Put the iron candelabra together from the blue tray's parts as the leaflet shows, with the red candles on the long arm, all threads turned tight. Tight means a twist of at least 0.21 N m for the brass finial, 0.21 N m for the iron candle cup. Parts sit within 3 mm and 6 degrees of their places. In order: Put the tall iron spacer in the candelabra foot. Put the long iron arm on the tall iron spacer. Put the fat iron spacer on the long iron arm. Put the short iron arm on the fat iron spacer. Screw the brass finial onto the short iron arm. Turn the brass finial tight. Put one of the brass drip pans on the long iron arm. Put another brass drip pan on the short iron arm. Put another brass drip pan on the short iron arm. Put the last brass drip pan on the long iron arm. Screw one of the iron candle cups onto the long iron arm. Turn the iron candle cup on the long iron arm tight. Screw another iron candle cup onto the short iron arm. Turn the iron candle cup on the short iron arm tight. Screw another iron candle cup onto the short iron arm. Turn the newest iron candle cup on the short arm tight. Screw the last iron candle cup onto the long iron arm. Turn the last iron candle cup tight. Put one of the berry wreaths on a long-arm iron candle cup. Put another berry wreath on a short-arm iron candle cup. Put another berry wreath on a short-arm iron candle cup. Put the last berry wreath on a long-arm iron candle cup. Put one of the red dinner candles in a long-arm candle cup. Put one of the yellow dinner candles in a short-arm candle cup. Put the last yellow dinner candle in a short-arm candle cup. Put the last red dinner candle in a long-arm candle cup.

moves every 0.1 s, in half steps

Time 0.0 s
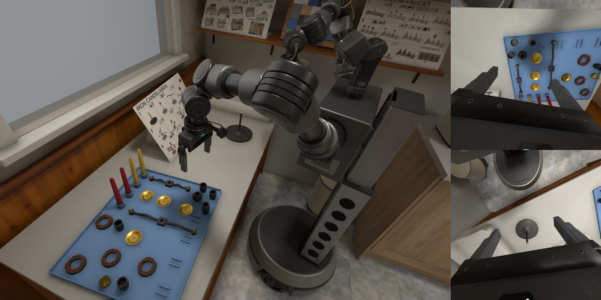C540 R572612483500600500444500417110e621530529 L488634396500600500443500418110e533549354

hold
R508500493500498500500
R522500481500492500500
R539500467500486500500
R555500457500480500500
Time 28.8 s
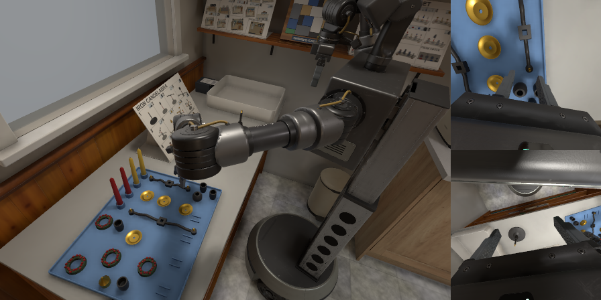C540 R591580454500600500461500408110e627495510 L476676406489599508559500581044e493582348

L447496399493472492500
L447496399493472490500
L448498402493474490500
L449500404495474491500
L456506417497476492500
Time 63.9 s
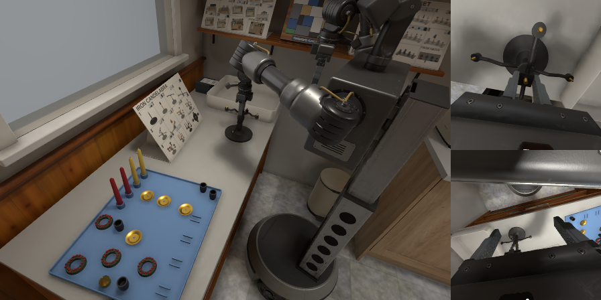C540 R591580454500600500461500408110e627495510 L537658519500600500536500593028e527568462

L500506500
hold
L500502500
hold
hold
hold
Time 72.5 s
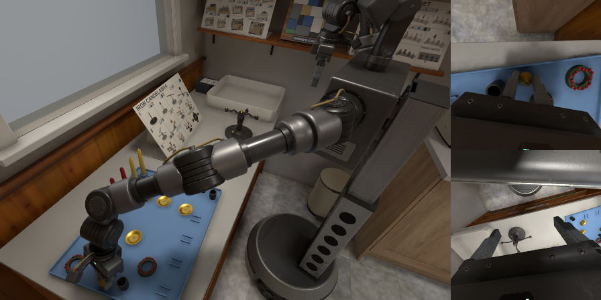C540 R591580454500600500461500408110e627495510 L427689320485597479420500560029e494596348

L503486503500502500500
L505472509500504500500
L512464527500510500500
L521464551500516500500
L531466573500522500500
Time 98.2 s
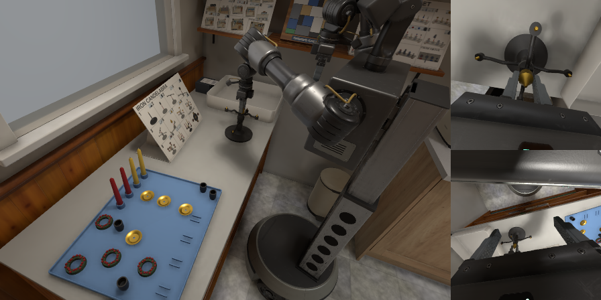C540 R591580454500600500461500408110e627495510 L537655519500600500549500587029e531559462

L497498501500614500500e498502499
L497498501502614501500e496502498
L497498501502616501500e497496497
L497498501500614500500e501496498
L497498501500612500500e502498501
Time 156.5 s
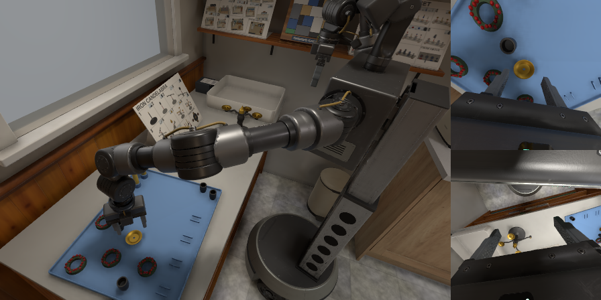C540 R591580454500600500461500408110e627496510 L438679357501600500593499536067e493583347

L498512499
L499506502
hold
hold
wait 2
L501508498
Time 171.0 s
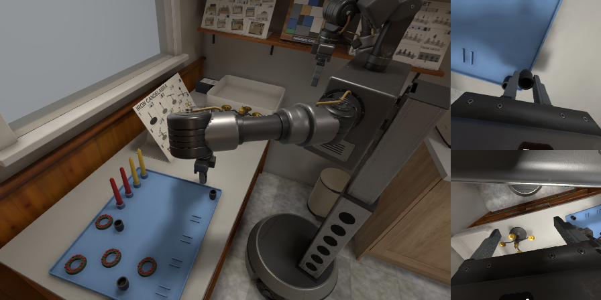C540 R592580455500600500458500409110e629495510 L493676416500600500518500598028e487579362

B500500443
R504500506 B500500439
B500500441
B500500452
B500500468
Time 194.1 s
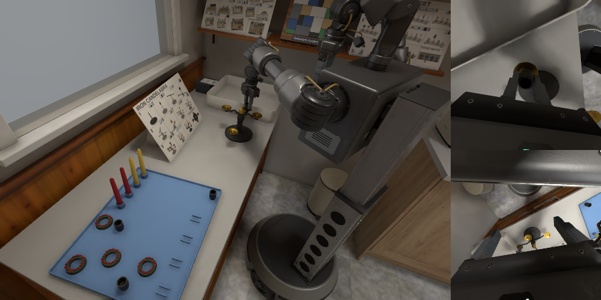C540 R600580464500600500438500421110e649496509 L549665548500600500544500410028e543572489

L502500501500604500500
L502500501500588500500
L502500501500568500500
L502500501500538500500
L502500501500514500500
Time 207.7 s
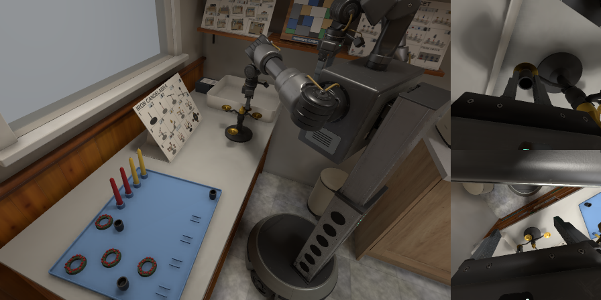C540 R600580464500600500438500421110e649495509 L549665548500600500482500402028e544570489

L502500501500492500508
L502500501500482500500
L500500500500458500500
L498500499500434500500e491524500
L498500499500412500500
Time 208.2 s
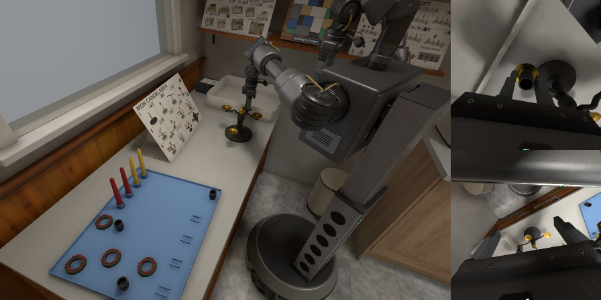C540 R600580464500600500438500421110e649495509 L549665548500600500510500401036e543573489

L498500499500396500500
L500500500500390500500
L500500500500386500500
L501500498500388500500e497512501
L501500498500386500500e497504501
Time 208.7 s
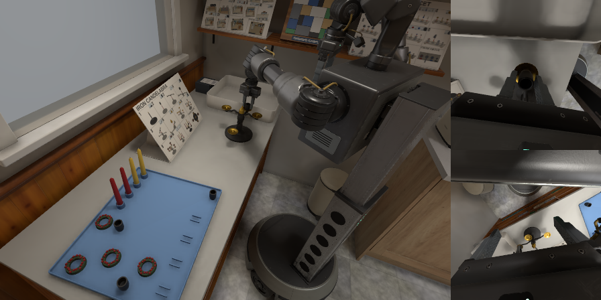C540 R600580464500600500438500421110e649495509 L549665548500600500589500455036e542578489

L500500500500388500500e500498500
L500500500500388500500
L500498500500388500500e501498498
L500500500500388500500e500496500
L500500500500388500500e500498500
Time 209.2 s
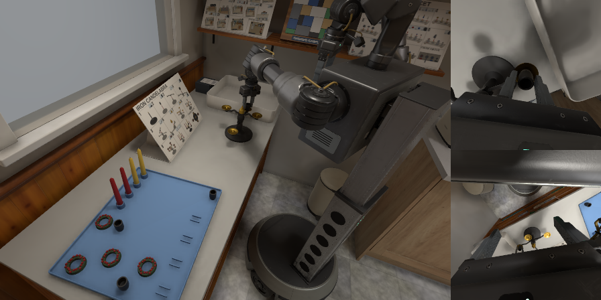C540 R600580464500600500438500421110e649495509 L549665548500600500585500553036e542578489

L501500498500386500500e499502502
Re500500500 L500498500500386500500e502498501
L500500500500386500500e500498500
L501502498500388500500e500504500
Re503498499 L500498500500388500500e502498501
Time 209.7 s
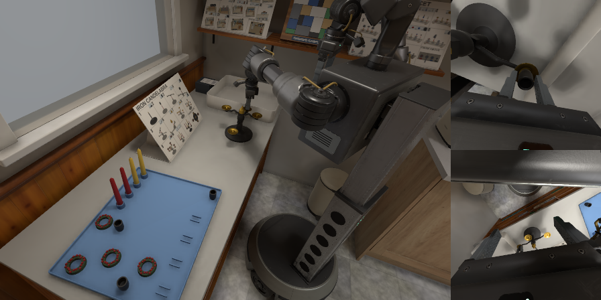C540 R600580464500600500438500421110e649495510 L549665548500600500498500600036e542579489

L500500500500386500500e501500503
L501502498500388500500e501502498
L500496500500388500500e499496502
L500500500500386500500e501498503
L500500500500388500500e501500503
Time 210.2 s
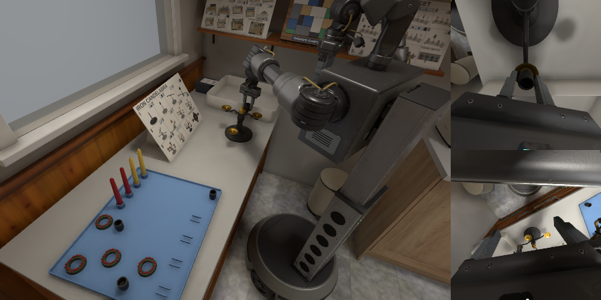C540 R600581464500600500438500421110e649496509 L549665548500600500413500550036e543579489

L500498500501390498500e497500501
Re497500501 L500500500501406498500
L498502499500426500482e501502498
L501504498498450499500
L502496501500470500500
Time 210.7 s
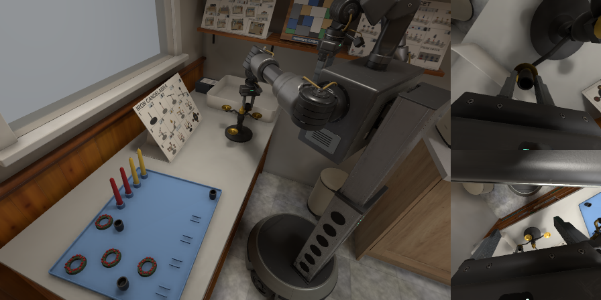C540 R600580464500600500438500421110e649495509 L548665548500600500403500475035e543579490

L503500499500494500500
L500500500500516500500
L500500500500540500500
L500500500500560500500
L500500500500580500500
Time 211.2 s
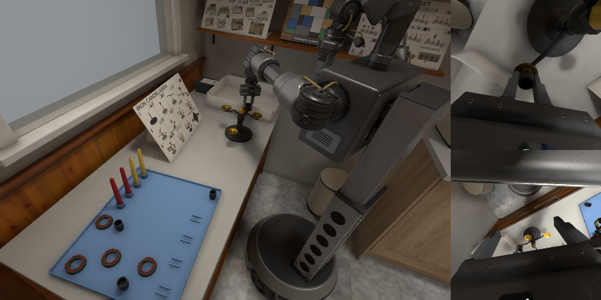C540 R600580464500600500438500421110e649495509 L549665548500600500400500496028e543578490

L500500500500596500500
L500500500500600500500e500472500
L500500500500602500500
L500500500500602500500e500490500
L500500500500602500500
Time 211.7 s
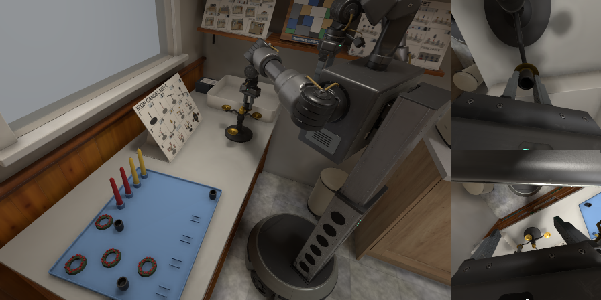C540 R600580464500600500438500421110e649495509 L549665548500600500435500576028e543573489

L500500500500602500500e497502501
L500500500500602500500e497502501
L500500500500602500500e497504501
L500500500500602500500e497502501
L499500502500602500500e499500502
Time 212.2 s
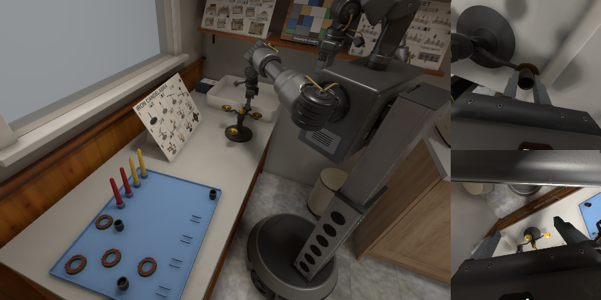C540 R600580464500600500438500421110e649495509 L549665548500600500522500598028e543573489

L499500502500602500500e499500502
L500500500500590500500
L500500500500576500500e496500500
L500500500500566500500
L502500501500556500500
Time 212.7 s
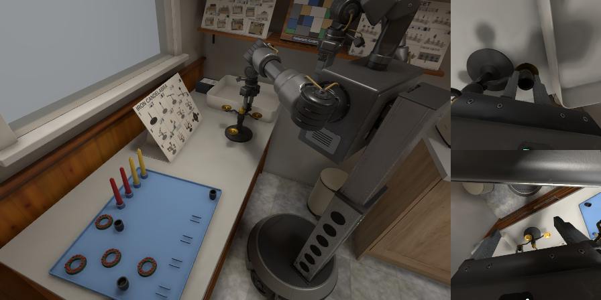C540 R600580464500600500438500421110e649495509 L549665548500600500583500556028e543573489

L502500501500544500500e499502502
L500500500500532500500
L500500500500518500500
hold
hold
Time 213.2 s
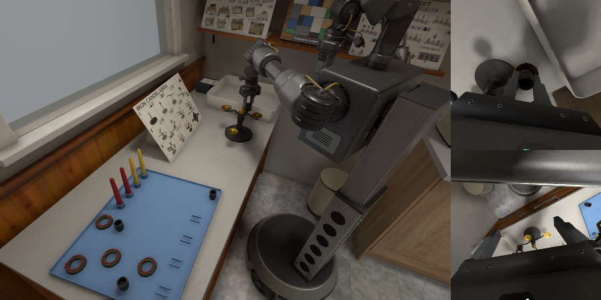C540 R600580464500600500438500421110e649495509 L549665548500600500594500535028e543573489

L501500498500522500500
L501500498500540500500e498502499
L500500500500534500500
L500500500500520500500
hold
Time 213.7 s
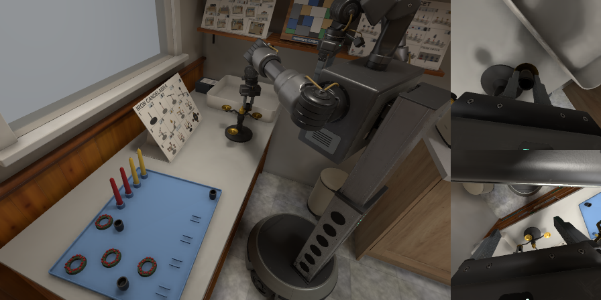C540 R600580464500600500438500421110e649495509 L549665548500600500599500515028e543573489

hold
hold
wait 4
L499502497500502500515
hold
hold
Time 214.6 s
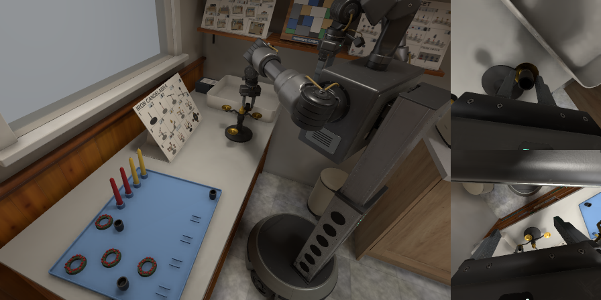C540 R600580464500600500438500421110e649495509 L549666548500600500599500513043e543573489

L500500500
L500490500
L502474501
L500458500
L497442497500496500500
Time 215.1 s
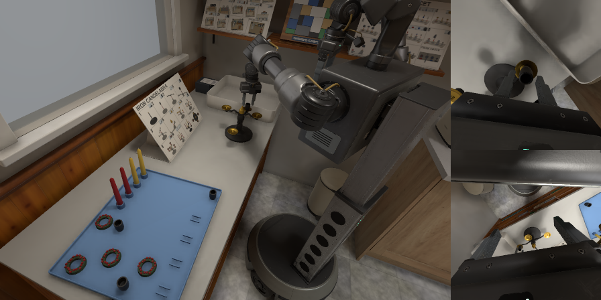C540 R600580464500600500438500421110e649495509 L548659548500600500599500513043e542570489

L488440488500490500500
L472448474500482500500
L452464456498474499500
L434478437498470499500
L421490427500466500500
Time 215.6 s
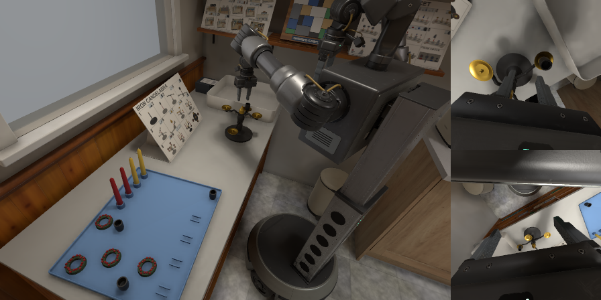C540 R600580464500600500438500421110e649495510 L537649537500600500594500533043e528560481

L418500424500464500500
L419506422498464499500
L422508421498464499500
L422510421500464500500
L421510418500464500500
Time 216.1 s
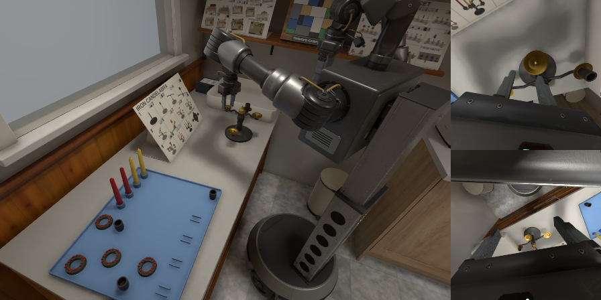C540 R600580464500600500438500421110e649495510 L516651517500600500578500562043e504560463

L422510419500464500500
L423510417498464499500
L424510415498464499500
L428508417500464500500
L427508414500464500500e458502413
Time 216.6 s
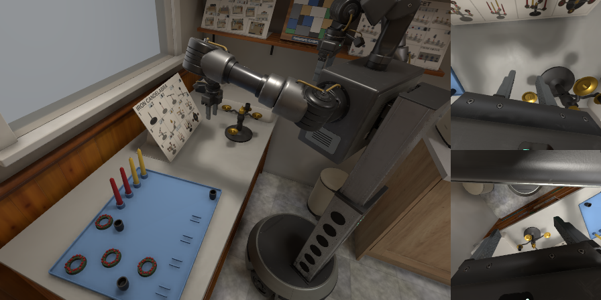C540 R600580464500600500438500421110e649495510 L496653495500600500553500585043e488563440

L430510411500464500500
L432510412500464500500
L433510410500464500500
L433510410498464499500
L434510409498464499500
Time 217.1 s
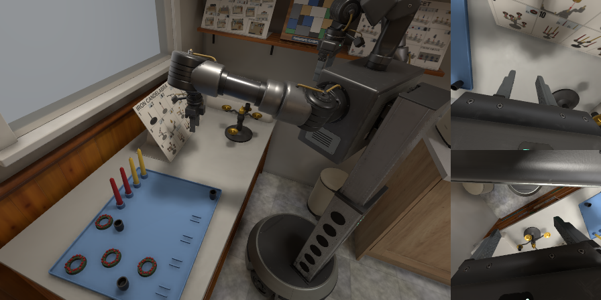C540 R600580464500600500438500421110e649495509 L478656471501600500523500597043e480566416

L436510408499464502500
L438510404499464502500
L440510405500464500500e497508415
L442510406500464500500
L443508406500464500500
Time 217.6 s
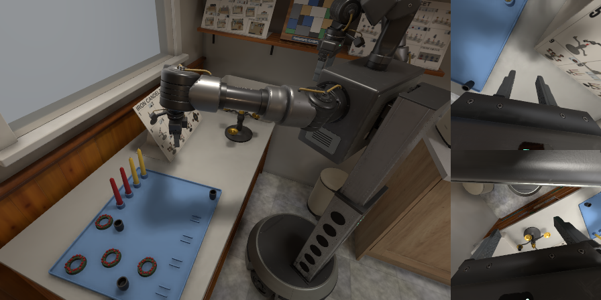C540 R600580464500600500438500421110e649495509 L461659446500600500490500599043e478569394

L445510403500464500500
L447510404499464502500
L448510402497464501500
L448508402500464500500
L449510398500464500500
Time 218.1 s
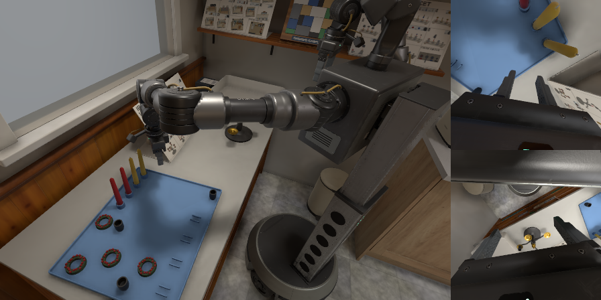C540 R600580464500600500438500421110e649495509 L447661420501600501458500591043e480574375

L453510400499464502500
L454510398497464501500
L456508399500464500500
L457508397500464500500e514504469
L457510395499464502500
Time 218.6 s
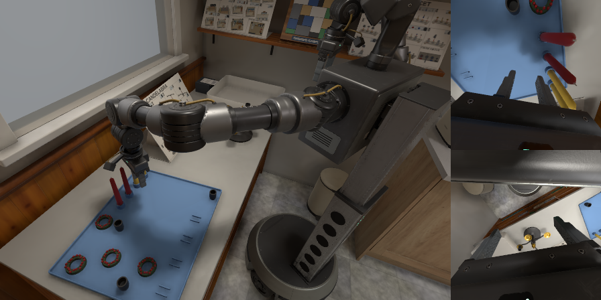C540 R600580464500600500438500421110e649495509 L435664393501600501430500572043e484577364

L458512398499464502500
L460520399497464501500
L462524404497466501500
L466532415499468502500
L473540433499472502500
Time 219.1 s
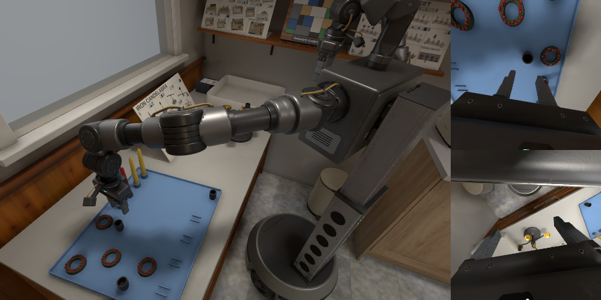C540 R600580464500600500438500421110e649495509 L425671368500600500412500547043e484581364

L481542459500480500500
L490538478500486500500
L496526494499492502500
L500514500
L500506500
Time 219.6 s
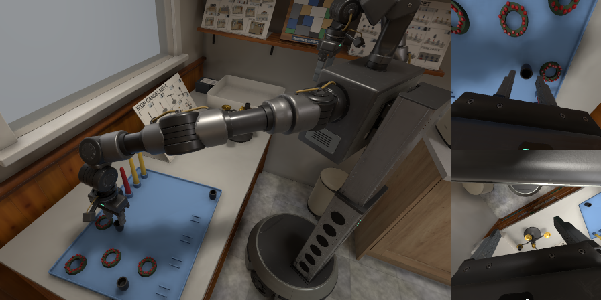C540 R600580464500600500438500421110e649495509 L423678364500600500408500538043e482586368

L500502500500500500500
hold
hold
hold
hold
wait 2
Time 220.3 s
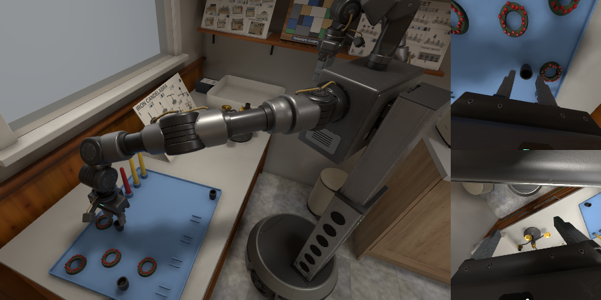C540 R600580464500600500438500421110e649495509 L423678364500600500408500538043e482586369

hold
L501500503
hold
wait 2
L500508500
L500518500
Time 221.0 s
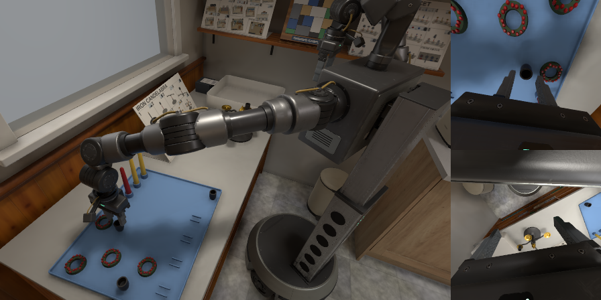C540 R600580464500600500438500421110e649495509 L423679364500600500408500538043e482586369

L500528500
L500530500
L500528500
L500522500
L500516500
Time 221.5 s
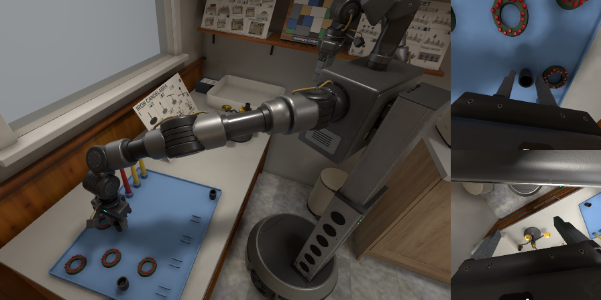C540 R600580464500600500438500421110e649495509 L423687364500600500408500538043e482591371

L501510498
L500504500
L500502500
hold
hold
L502498501500500500475
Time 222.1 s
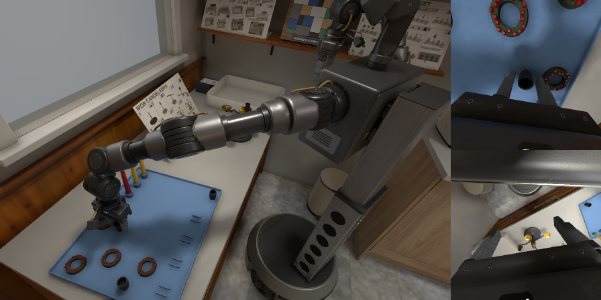C540 R600580464500600500438500421110e649495509 L423688364500600500408500538043e482592372

hold
hold
hold
hold
hold
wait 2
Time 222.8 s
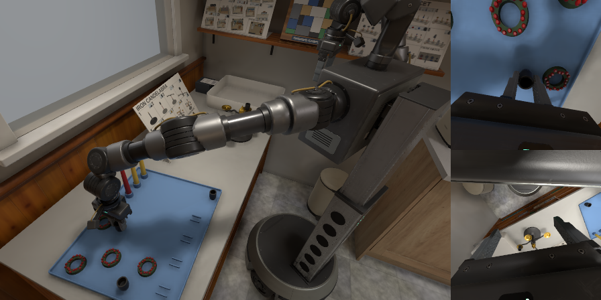C540 R600580464500600500438500421110e649495509 L423688364500600500408500538028e482592372

L500484500
L500466500
L500444500
L503430503
L507428514
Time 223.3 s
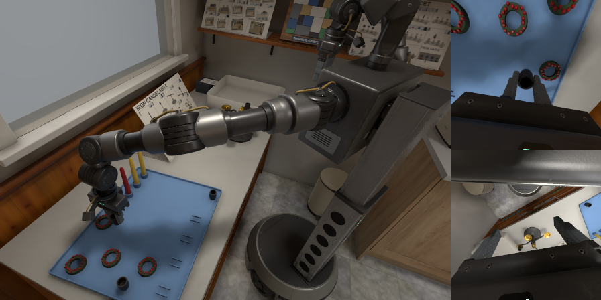C540 R600580464500600500438500421110e649495509 L423675365500600500408500538028e482586368

L510434531
L516446558
L522454587
L526466602
L529472610
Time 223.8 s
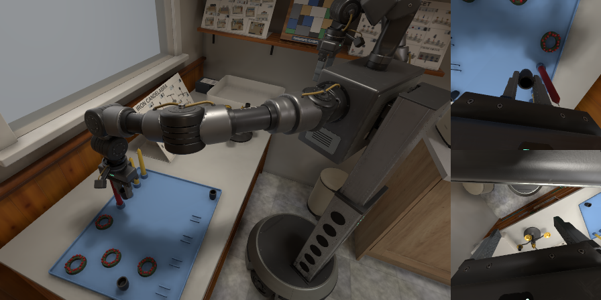C540 R600580464500600500438500421110e649495509 L429663384500600500408500538028e484579364

L532480613
L534484610
L534486610e488482541
L537486609e487478544
L539484608e488476547
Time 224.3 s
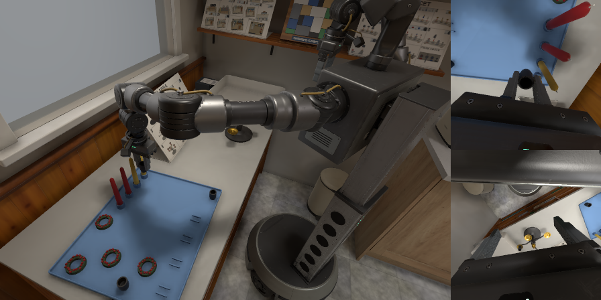C540 R600580464500600500438500421110e649495509 L438659413500600500408500538028e481575372

L542484607
L544484606e488478560
L547486605e490476566
L550486604
L552484603e495480570
